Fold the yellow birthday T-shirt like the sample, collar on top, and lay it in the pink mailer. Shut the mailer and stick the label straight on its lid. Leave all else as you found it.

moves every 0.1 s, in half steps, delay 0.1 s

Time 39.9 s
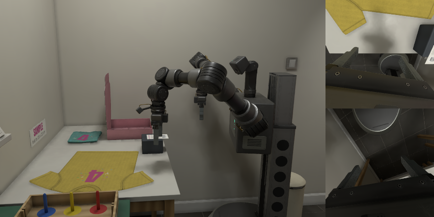C512 R557595644500600500487500401110e560515708 L494598549500600500513500599110e548524517

hold
R500496500 L500496500
R500486500e500486500 L500484500e500486500
R500470500e500470500 L500470500e500470500
R500456500e500456500 L500454500e500456500
R502446501e504450502 L502446501e503450503
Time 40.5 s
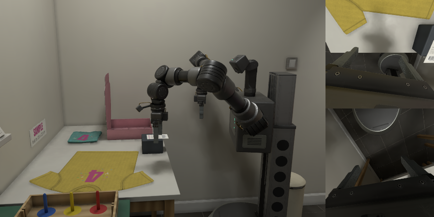C512 R557592644500600500487500401110e560512708 L494595549500600500513500599110e548521518

R500444500e504450502 L500444500e503448503
R500450500e502454501 L500452500e501452503
R500456500e500456500 L500456500e500456500
R500458500e500456500 L500458500e498458499
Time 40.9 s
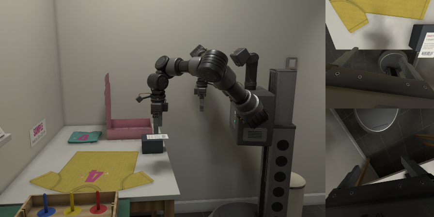C512 R557581644500600500487500401110e561503708 L494584549500600500513500599110e548511518

R502454501e500454500 L500454500e500456500
R502456501e500456500 L502456501e500456500
R502456501e500456500 L502456501e500456500
R500458500e500456500 L500456500e500456500
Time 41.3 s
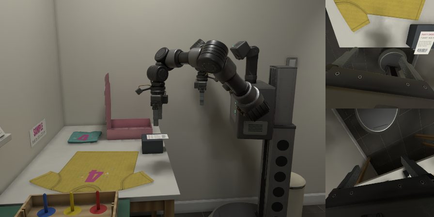C512 R557572644500600500487500401110e561494708 L494575549500600500513500599110e548502518

R500456500e500456500 L500456500e500456500
R500462500e496460500 L500462500e499460497
R500472500e492466499 L500472500e496466494
hold
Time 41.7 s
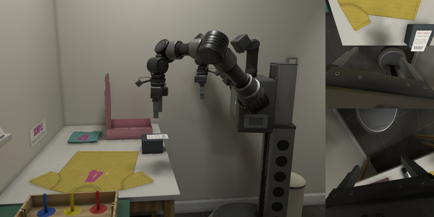C512 R557563644500600500487500401110e560483708 L494566549500600500513500599110e548492518

hold
hold
hold
hold
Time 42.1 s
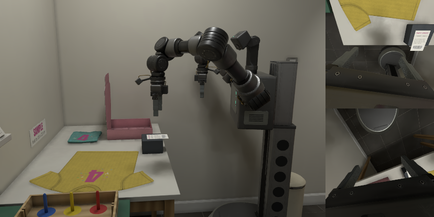C512 R557562644500600500487500401110e560483707 L494566549500600500513500599110e548491517

L502498501
hold
L502498496
L502494490501500503500
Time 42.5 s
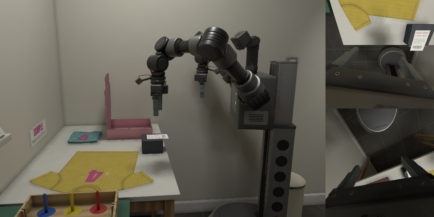C512 R557562644500600500487500401110e560483707 L494565549500600500513500599110e548491517

L503490484
L504486476500500504500
L506484468502500505500
L507482461502500505500e535490472
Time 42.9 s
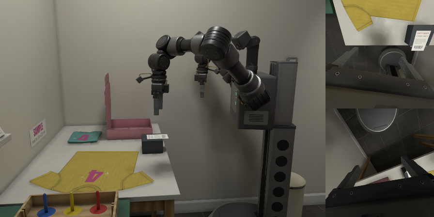C512 R557562644500600500487500401110e560483707 L495563545498600501513500599110e550491515

L510480454503500508500e540488470
L514476449503500508500e547492464
L518476447505500509500e550498457
L520478441505500509500e554500454
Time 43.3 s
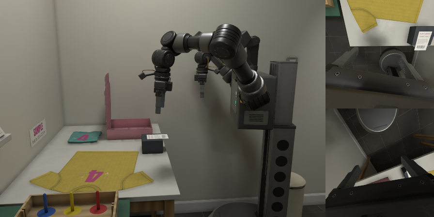C512 R557562644500600500487500401110e560483707 L497559535492600504513497599110e560489506

L521482439506500511500e560504450
L525486439508502512500e563510447
L528488438509504513500e566518446
L532492440510504511500e567524445
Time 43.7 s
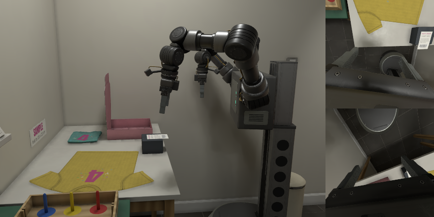C512 R557562644500600500487500401110e559483707 L502556522484598509515493599110e573491496

L534500445512506512500e567532445
L533508451511508514500e567540445
L532514459513510515500e562552445
L529520469515514516500e557560447
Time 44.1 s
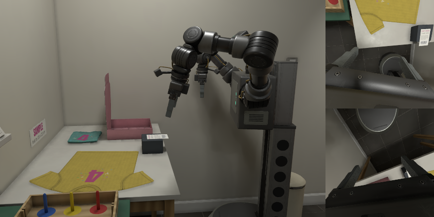C512 R557562644500600500487500401110e559483707 L508556513476596517520487597110e583497487

L525526478517516516500e552568449
L521532492517520516500e546576453
L515536505519522517500e535584457
L509538519518526519500e524588462
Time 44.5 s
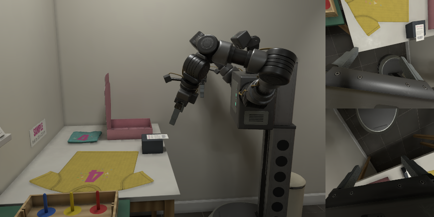C512 R557562644500600500487500401110e559483707 L513562510469590532534479592110e594510477

L503538532518528519500e512592468
L499538546518530519500e498594475
L493540558519530517500
L488540569519532515500e471594487
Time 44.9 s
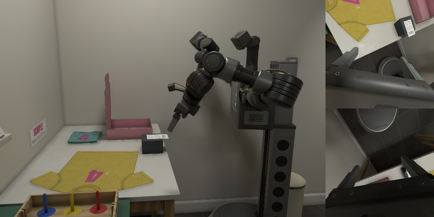C512 R557562644500600500487500401110e560483707 L513571519465578551556473578110e595534469

L487542577517532510500e455584497
L486542584516532507500e447580505
Re498500499 L487540591515532505500e436570511
L487534597512532503500e429558521
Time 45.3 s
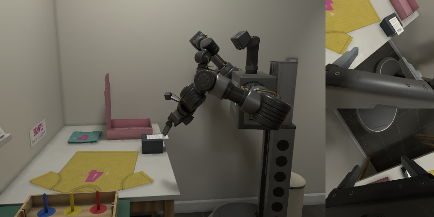C512 R557562644500600500487500401110e560483707 L511578532473570565572470563110e588546469

L488528604508534501500e417544528
L492524606504536502500e413526533
L496518606501536503500e411514537
L501514604498538504500e411500541
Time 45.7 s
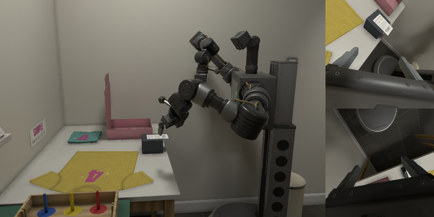C512 R557562644500600500487500401110e559483707 L508584553488567574585468542110e572556474

L504510598494538504500e412488548
L508504589489536506500e416474550
L510502579485534509500e421460552
Re502498501 L512502571482534510500e430450554
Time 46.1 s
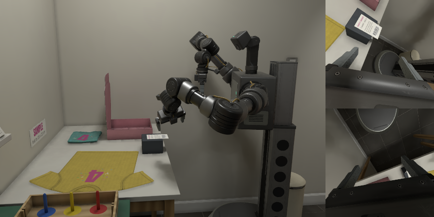C512 R557562644500600500487500401110e559482707 L510586574506572570595474518110e551552486

L510502560481534509500e436438554
L512502547476530509500e444436556
L508496536475526511500e454428554
L506498525473524512500e462424555
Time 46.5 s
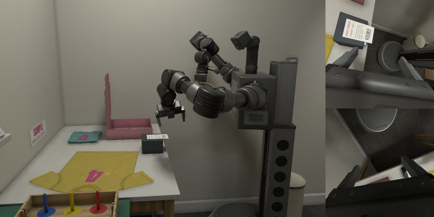C512 R557562644500600500487500401110e560482707 L511586583514580558598481503110e542542494

L502496514473522512500e472418553
L500496504473520512500e481418553
L499494497473516512500e489420550
L496492489472514514500e494424548
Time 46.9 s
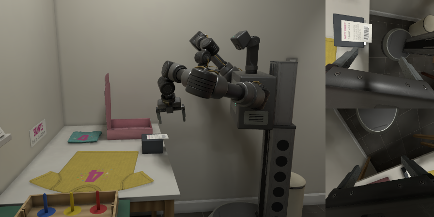C512 R557562644500600500487500401110e560482707 L512585586515591539599488491110e535527505

L494488484473512512500e500426544
L491486481473510512500e503432541
L490484478475508511500e510436537
L491484476478506510500e511442534
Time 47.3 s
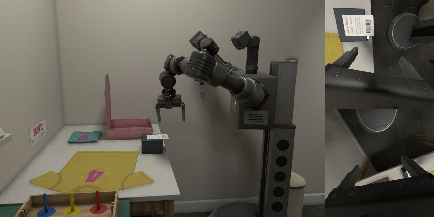C512 R557562644500600500487500401110e560483707 L510583582508598519599495484110e536509515

L491484476481504509500e514448528
L491484476482502510500e514454526
L492484479483500508500e513460524
L493486481487500505500e512466521
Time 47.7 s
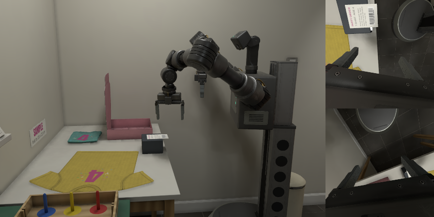C512 R557562644500600500487500401110e560483707 L509580578503600508598498483110e538502519

L494488484489502504500e510474516
L497492488492502503500e508482510
L498494490494500504500e506486507
hold
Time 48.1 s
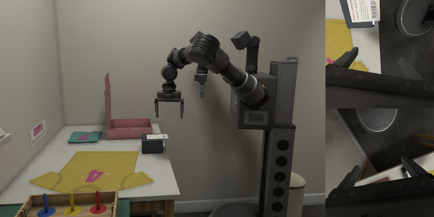C512 R557562644500600500487500401110e560483707 L508578575501600501598499482110e540496522

L500498500
hold
hold
hold
R490504508500514500460
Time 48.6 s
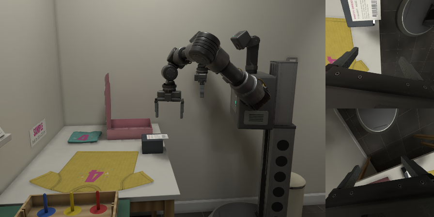C512 R557562644500600500487500401110e560482707 L507578575500600500598500482110e540495523

R479510517500530500460
R474514523500540500460e503506519
R474512523500540500460e511496518
R474512523500538500460e508498517
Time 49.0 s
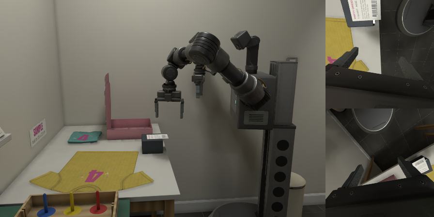C512 R552564648500600500464500407079e560483710 L507578575500600500598500482110e540495523

R475512522500538500471e499506517
R472514523500538500500
R472512523500540500500
R472512523500538500500
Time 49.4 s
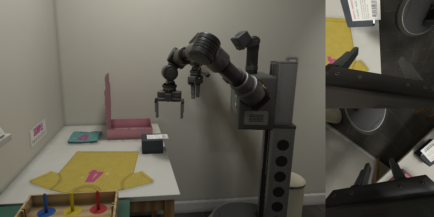C512 R547567652501600500444500417050e559485713 L508578575500600500598500482110e540495523

R475512522499538502500
R474512523501538503500
R475512522502538501500
R473514521500538500500e502502510
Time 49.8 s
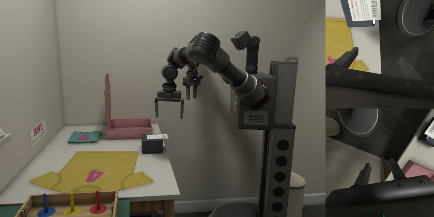C512 R542569657500600500422500438050e557488717 L508578575500600500598500482110e540495523

R473514521500540500500e508494510
R474512523500540500500e507496510
R474510523500538500500
R474512523500538500500 L500500500
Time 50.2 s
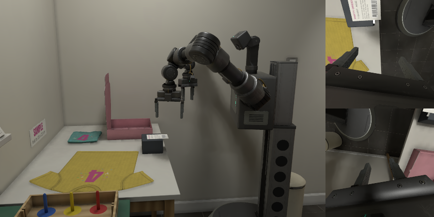C512 R537572661500600500409500458050e558488718 L508578575500600500598500482110e540495523

R473512521500538500500
R473514521500538500500
R473512521499538502500
R474512523501538503500
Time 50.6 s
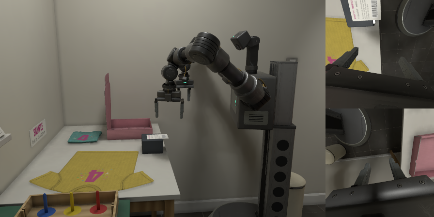C512 R531574665501600500401501484050e557491721 L507578575500600500598500482110e540495523

R474512523502538501500e500502504
R474514523500540500500e506494501
R476512520500536500500e504496502
R483506512500524500500
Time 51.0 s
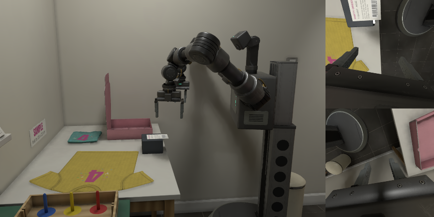C512 R526577670500600500401500511050e556492722 L507578575500600500598500482110e540495523

hold
hold
hold
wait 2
B500500502
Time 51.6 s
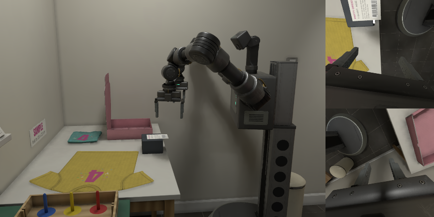C512 R525577671500600500402500518050e556492723 L507578575500600500598500482110e540495523

B501500509
B502500519
B503500530
R499500497 L500500496 B504500540
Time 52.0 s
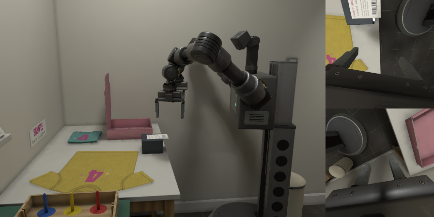C512 R523577668500600500401500515050e554492721 L508577572500600500599500485110e542495521

B505500549
B506500557
R501500498 L501500498 B507500563
B507500569
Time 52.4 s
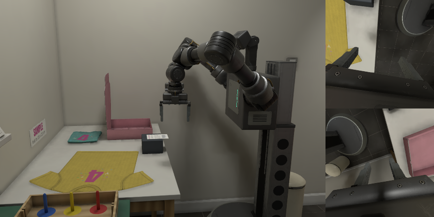C512 R516577653500600500400500502050e539492709 L515577555500600500600500498110e556495509

B508501575
R501500498 L503500499 B508501579
B508501581
B508501582
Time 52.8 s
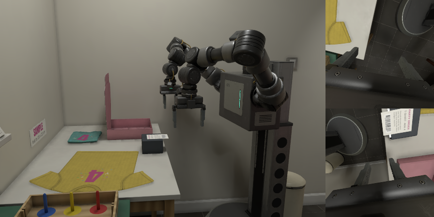C512 R510578626500600500402500480050e520492687 L529578531500600500598500520110e579495495

B509501582
R500498500 B509501580
B508501578
B508501575
